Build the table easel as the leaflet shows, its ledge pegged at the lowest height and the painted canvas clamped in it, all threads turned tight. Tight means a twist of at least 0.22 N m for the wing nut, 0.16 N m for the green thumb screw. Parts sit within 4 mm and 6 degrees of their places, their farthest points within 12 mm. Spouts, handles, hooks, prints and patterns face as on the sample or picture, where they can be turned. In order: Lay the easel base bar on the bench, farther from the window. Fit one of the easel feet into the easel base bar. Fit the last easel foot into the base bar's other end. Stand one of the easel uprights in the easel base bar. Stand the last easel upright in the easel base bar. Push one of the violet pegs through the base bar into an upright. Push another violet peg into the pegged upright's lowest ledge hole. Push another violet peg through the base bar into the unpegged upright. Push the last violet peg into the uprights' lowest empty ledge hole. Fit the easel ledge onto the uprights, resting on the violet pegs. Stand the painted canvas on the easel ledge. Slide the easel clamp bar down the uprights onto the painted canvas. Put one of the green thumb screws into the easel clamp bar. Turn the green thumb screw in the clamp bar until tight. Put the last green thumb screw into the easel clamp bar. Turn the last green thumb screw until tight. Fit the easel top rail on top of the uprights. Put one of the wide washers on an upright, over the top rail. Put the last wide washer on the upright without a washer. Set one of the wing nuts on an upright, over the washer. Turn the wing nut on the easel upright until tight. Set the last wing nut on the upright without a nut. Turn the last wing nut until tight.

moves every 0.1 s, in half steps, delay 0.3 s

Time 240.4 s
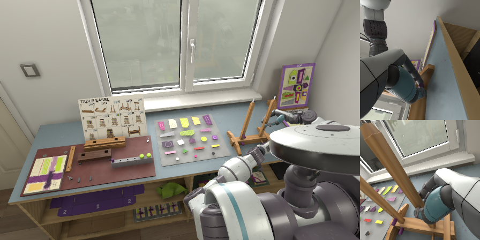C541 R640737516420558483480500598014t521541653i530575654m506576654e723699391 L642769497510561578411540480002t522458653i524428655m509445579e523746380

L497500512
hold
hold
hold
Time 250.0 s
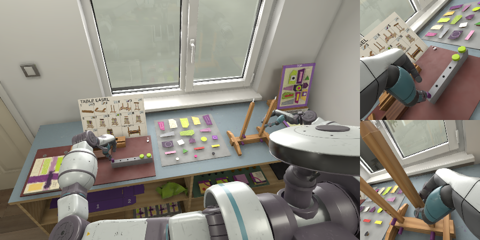C541 R641738516420558484480499598014t521542653i529575654m507576654e723700391 L400746453505600501476502403013t521465653i523418655m508446593e416688318

hold
L503502503
hold
hold
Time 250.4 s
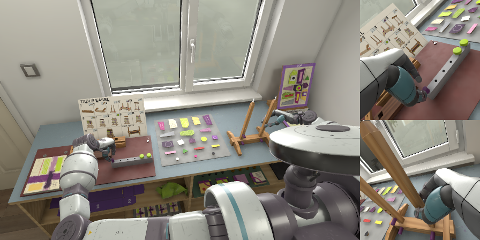C541 R641738516420558484480499598014t521542653i529575654m507576654e722700391 L399751453504600500477501403013t521465653i523418655m508446593e416690319

L501510504
L501522504
L501528504
L501526502
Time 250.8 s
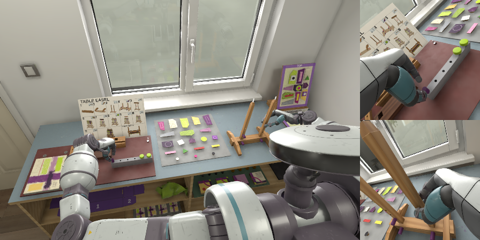C541 R641738516420558484480499598014t521542653i529575654m507576654e722700391 L399752453504600500477501403013t521465653i523418655m508446593e416690320

L501524502
L501522502
L501512502
hold
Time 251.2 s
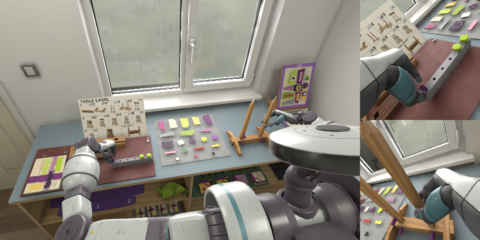C541 R641738516420558484480499598014t521542653i529575654m507576654e723700391 L399757453504600500477501403013t521465653i523418655m508446593e417692320

hold
Li500501500
Lt500496500i500504500
hold
Lt500496500i500504500
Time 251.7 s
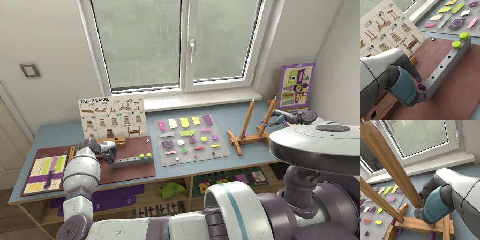C541 R641738516420558484480499598014t521542653i529575654m507576654e722700391 L399759453504600500477501403013t521465653i523418655m508446593e418693321

Lt500496500i501504500
Li501504500
Lt500497500i501505500
Lt500496500i500504500
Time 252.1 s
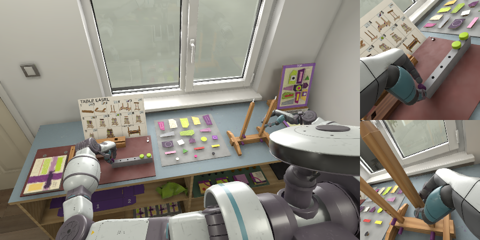C541 R641738516420558484480499598014t521542653i529575654m507576654e722700391 L399759453504600500477501403006t521461653i524423655m508446593e418693321

Lt500498499i500502499
Lt501493498i501506498m501500497
Lt501489496i502511496m501501496
Lt501488496
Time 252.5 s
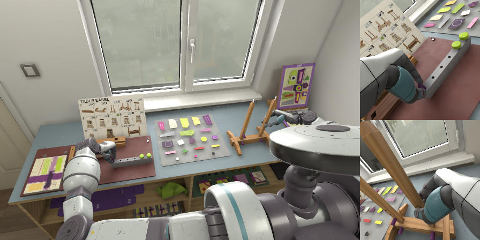C541 R641738516420558484480499598014t521542653i529575654m507576654e722700391 L399759453504600500477501403003t521459653i524426655m508446593e418693321

Li502512496m500500496
Lt501489497m500500496
Lm500500496
Lm500500496
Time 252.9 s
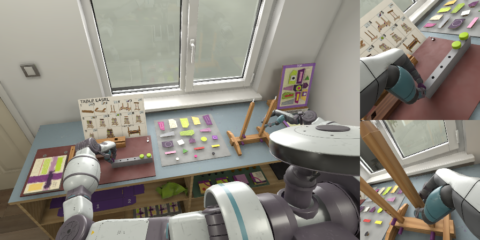C541 R641738516420558484480499598014t521542653i529575654m507576654e722700391 L399759453504600500477501403000t522457652i524427654m509447589e418693321

hold
Lm500500496
hold
Lm500499497
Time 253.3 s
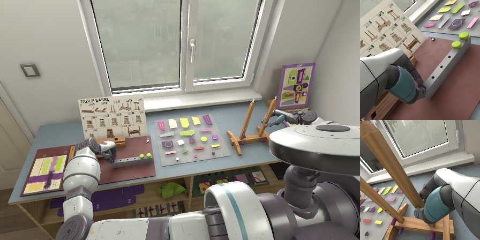C541 R641738516420558484480499598014t521542653i529575654m507576654e722700391 L399759453504600500477501403001t522457653i525427654m509446584e418693321

hold
hold
L499484502m500499498
L499466502
L500450500
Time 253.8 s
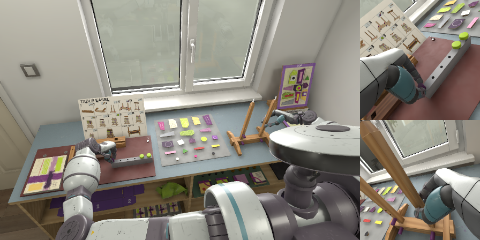C541 R641738516420558484480499598014t521542653i529575654m507576654e722700391 L399759453504600500477501403001t522457653i525427654m509445580e418693321

L502450501498502499500
L502452501
L501462502
L501478502
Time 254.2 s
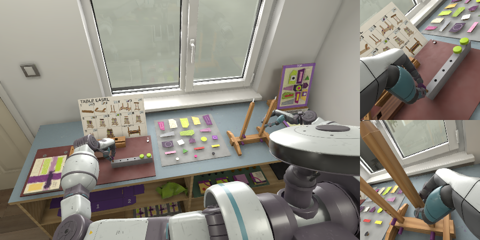C541 R641738516420558484480499598014t521542653i529575654m507576654e722700391 L399750453504600500476501403002t522458653i525427654m509444578e416690320

hold
hold
hold
L521496506503502503500
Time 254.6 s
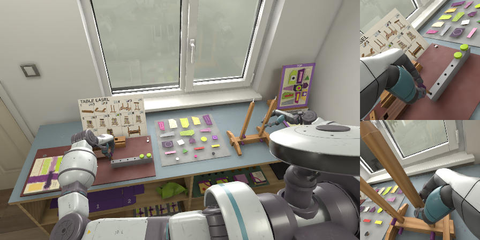C541 R641738516420558484480499598014t521542653i529575654m507576654e722700391 L399745453504600500476501403002t522457653i525427654m509444578e416688320

L544490512506506508500
L576482518509510513500
L596476521512512516500e494486484
L610478521514514518500
L615480520514516518500
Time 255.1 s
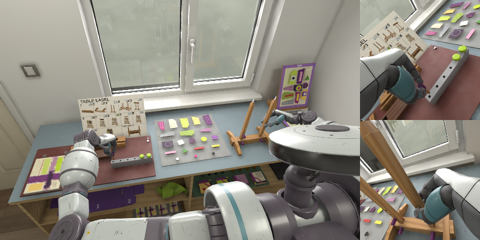C541 R641738516420558484480499598014t521542653i529575654m507576654e722700391 L405744454500600502473502404002t522457653i525427654m509444578e415688318

L620484517514516518500
L620486516514516518500
L621490514512514516500
L619490513512514516500
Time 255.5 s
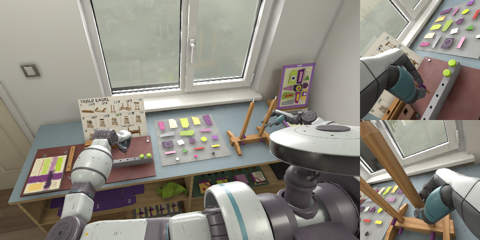C541 R641738516420558484480499598014t521542653i529575654m507576654e722700391 L427739459488598513463507407002t522457653i525427654m509444578e415687316

L619494511512514516500
L620496509512514516500
L620500507512514516500
L618500507512514518500
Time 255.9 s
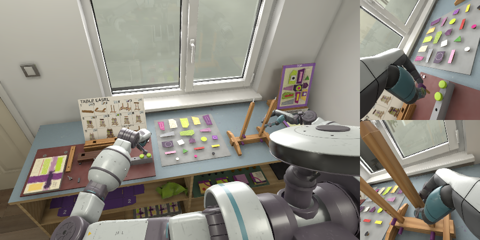C541 R641738516420558484480499598014t521542653i529575654m507576654e722700391 L448736461478595522454510412002t522457653i525427654m509444578e416691318

L621502505512514518500
L619502505512514518500
L619506503510514515500
L619508503510514515500e545556547
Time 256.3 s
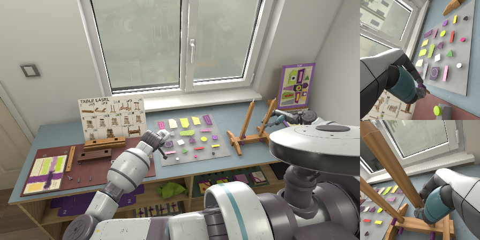C541 R641738516420558484480499598014t521542653i529575654m507576654e722700391 L472735463470590533444511418002t522457653i525427654m509444578e421700324

L620510501512512518500e551558549
L620512501512512518500
L620512501510514517500t502489497
L620512501510514515500
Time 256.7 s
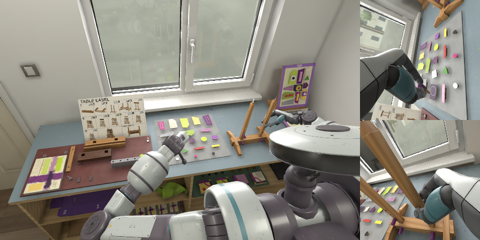C541 R641738516420558484480499598014t521542653i529575654m507576654e722700391 L496736464463582543435511424002t522457653i525427654m509444578e430713333

L617514502512514516500
L618516500512512518500
L618516500510512517500e573546551
L617516502510514517500e573540551
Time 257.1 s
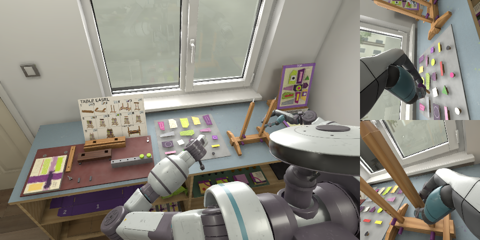C541 R641738516420558484480499598014t521542653i529575654m507576654e722700391 L523737464458572554427508432002t522457653i525427654m509444578e446728346

L617518504510514517500e575538545
L617520502512514518500e580536542
L617518502512514518500e580530542
L617522504510514517500e578526540
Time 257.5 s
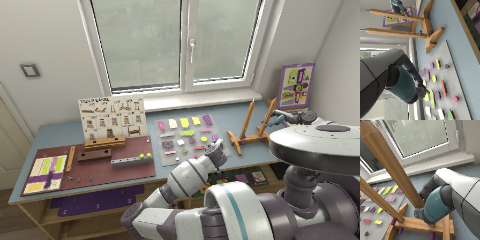C541 R641738516420558484480499598014t521542653i529575654m507576654e723700391 L544740465455563563421504439002t522457653i525427654m509444578e458735354

L616522506510514517500e578522540
L616524508512516518500e578518540
L615524510512516518500e577514539
L613522512511516520500e578508540
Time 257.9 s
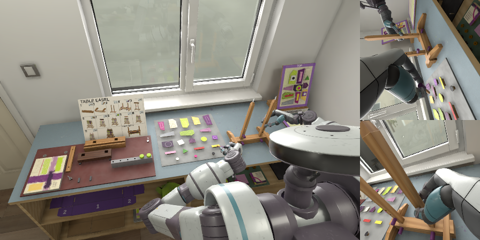C541 R641738516420558484480499598014t521542653i529575654m507576654e722700391 L571743466453551573415497448002t522457653i525427654m509444578e479743365

L614522516511516520500e577504539
L613526518511518520500e577500539
L612526522513518520500e574494540
L609524527513518522500e574488542
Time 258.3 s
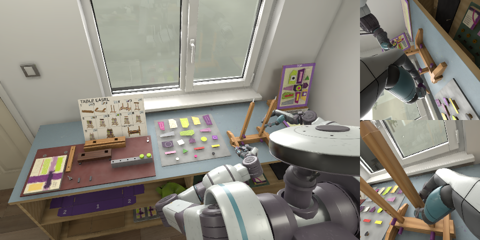C541 R641738516420558484480499598014t521542653i529575654m507576654e723700391 L592746468455539580411490455002t522457653i525427654m509444578e491745371

L607524533513520522500e573482544
L606526539513522522500e571476546
L601526548514522524500e568470549
L595522556514522526500e565464551
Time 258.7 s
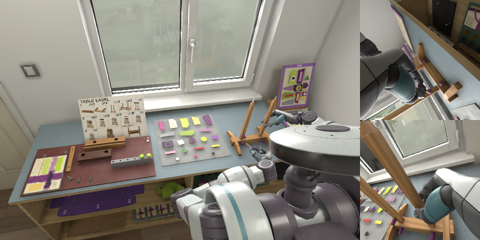C541 R641738516420558484480499598014t521542653i529575654m507576654e722700391 L618751473461522589409478465002t522457653i525427654m509444578e512743382

L577520568512522524500e553460549
Rt497525491i501479492m499488495 L555514575509520519500e540458546
L523510568503512511500e519466536
L503504552499506504500
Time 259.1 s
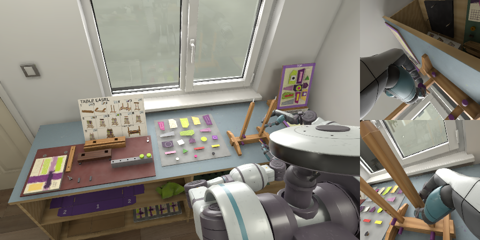C541 R641738516420558484480499598014t521542653i529575654m507576654e723700391 L637754481469508595409467474002t522457653i525427654m509444578e523739389

Ri499481493 L494504531
hold
hold
hold
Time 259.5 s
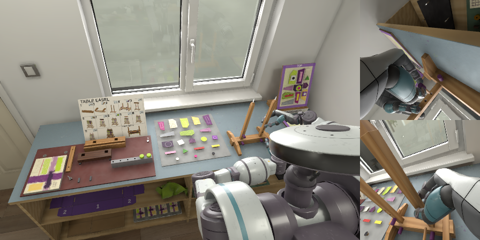C541 R641738516420558484480499598014t521541653i532575654m505576654e723700391 L645756494477501597411459480002t522457653i525427654m509444578e529732396

hold
Rt498527490i497482493
L499504502
hold
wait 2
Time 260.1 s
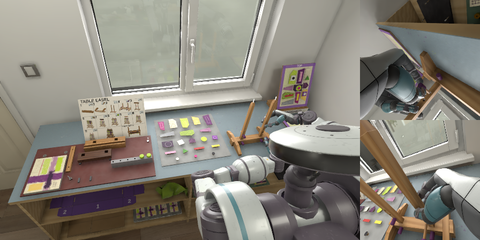C541 R641738516420558484480499598014t521541653i532575654m505576654e723700391 L644756496478501598411459480002t522457653i525427654m509444578e529731397

L501502502
L503502505
L502502507
L500502508
L498504508
L499502510
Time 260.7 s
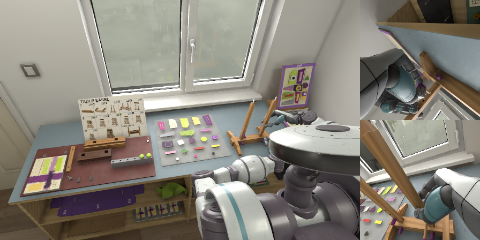C541 R641738516420558484480499598014t520541653i530575654m505576654e723700391 L644756496478501598411459480002t522457653i525427654m509444578e529731397

L500502508
L500500508
hold
hold
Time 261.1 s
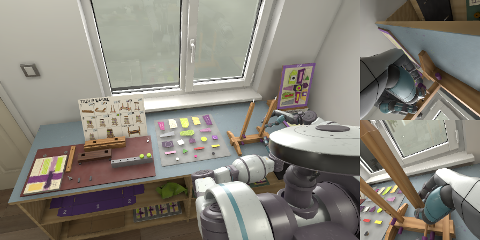C541 R641738516420558484480499598014t520541653i530575654m505576654e723700391 L644756498478501598411459480002t522457653i525427654m509444578e529731397

hold
L501502498
Rt500526490i499481492 L502502492
L502504492
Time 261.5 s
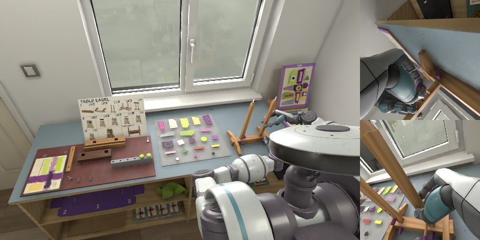C541 R641738516420558484480499598014t520541653i530575654m505576654e722700391 L644756498478501598411459480002t522457653i525427654m509444578e529731398

hold
L502502501
hold
hold
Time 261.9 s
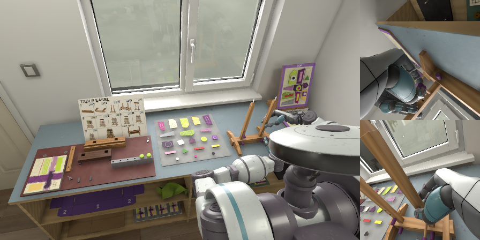C541 R641738516420558484480499598014t520541653i530575654m505576654e722700391 L644756497478501598411459480002t522458653i525427654m509444578e529731397

hold
L502502501
L504500501t503489497i501511497
L505500503
L502500507
L499502510
L499502510
L500502508
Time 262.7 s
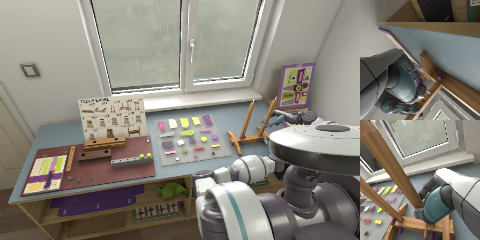C541 R641738516420558484480499598014t520541653i530575654m505576654e722700391 L644756497478501598411459480002t523458653i524427655m509444578e530731397

L500502506
hold
L498502506
hold
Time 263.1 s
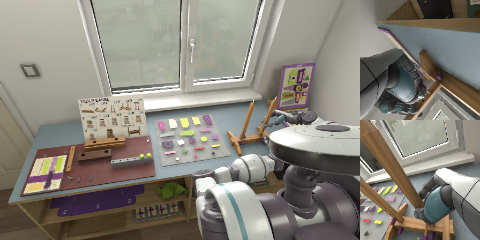C541 R641738516420558484480499598014t520541653i530575654m505576654e722700391 L644756498478501598411459480002t523458653i524427655m509444578e530731397

hold
L501502498
L502502492
hold
Lt501489497
hold
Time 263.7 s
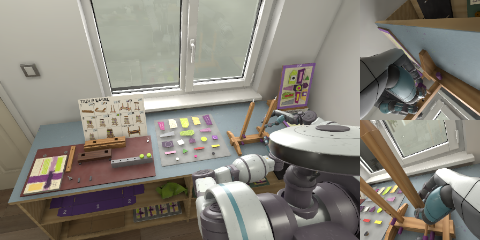C541 R641738516420558484480499598014t520541653i530575654m505576654e722700391 L644756498478501597411459480002t523458653i524427655m509444578e530731397

hold
L502502499
L505500497
L504500501
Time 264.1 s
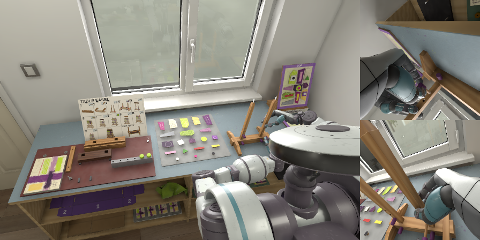C541 R641738516420558484480499598014t520541653i530575654m505576654e722700391 L644756497478501598411459480002t523458653i524427655m509444578e530731397

L500500506
L499502510
L499502510
L500502508
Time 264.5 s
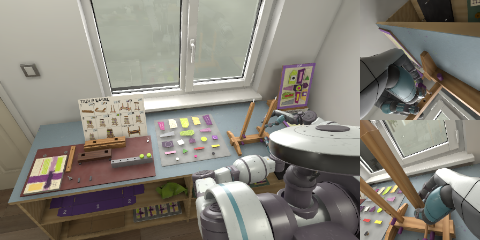C541 R641738516420558484480499598014t520541653i530575654m505576654e722700391 L645755496478501598411459480002t523458653i524427655m509444578e530731397

L500502506
L501502504t500489497i502512496
hold
hold
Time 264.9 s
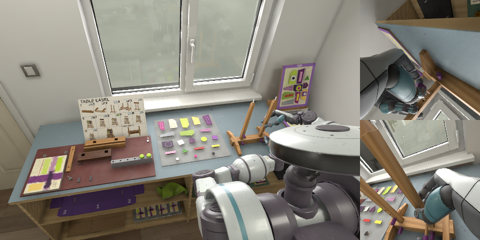C541 R641738516420558484480499598014t520541653i530575654m505576654e722700391 L644755498478501597411459480002t523458653i524427655m509444578e530731397

L499502504
L498502506502502501500
L496502507502504501500
L496502507499504502500
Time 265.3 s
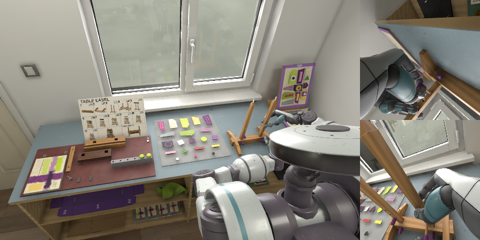C541 R641738516420558484480499598014t520541653i530575654m505576654e722700391 L645755498478501598411459480002t522458653i524427655m509444578e530731397

L497502505499504502500
L497502505500504500500
L496504507
L496502507500504500500
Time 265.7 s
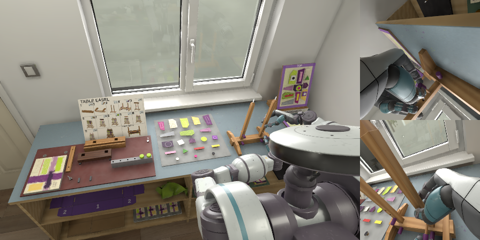C541 R641738516420558484480499598014t520541653i530575654m505576654e722700391 L644755499480501598411459482002t522458653i524427655m509444578e529730398

L495502509e489490510
L495502511
L495502517500502500500
L494502521
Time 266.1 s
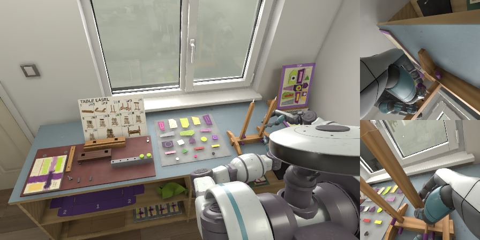C541 R641738516420558484480499598014t520541653i530575654m505576654e722700391 L644755499482501598410459484002t522458653i524427655m509444578e527730398

L495500517
hold
L498506506
Rt501527490
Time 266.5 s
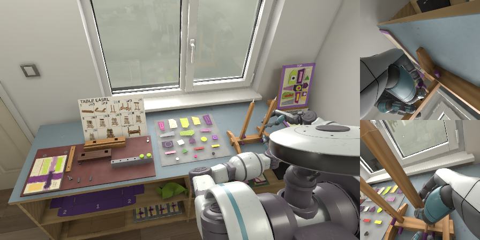C541 R641738516420558484480499598014t520541653i530575654m505576654e722700391 L643755501484500599410459485000t521457652i524428654m509444578e526728400

Lt504487496i502513495m500500501
L495506511t506478492i504521491
L493506517t506474490i504525489
L492506521
L487512524t506483493i502522490
